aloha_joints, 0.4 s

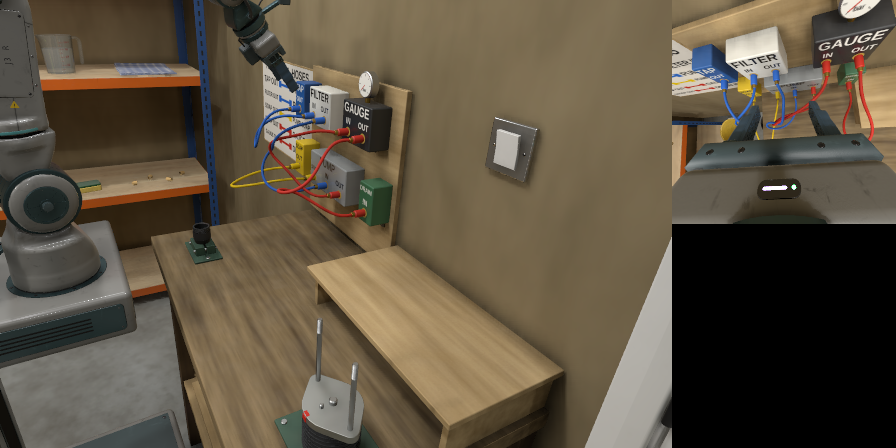R joints -12 -3 -6 105 5 40 8, 561 61 437, 61 12 -79, -3 -98 -18, 70. Torso joints 516. Camera 127 -888 582, 47 77 -43, 86 -51 5
[-0.207, -0.054, -0.112, 1.832, 0.095, 0.702, 0.133, 0.64, 0.516]

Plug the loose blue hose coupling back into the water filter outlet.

done
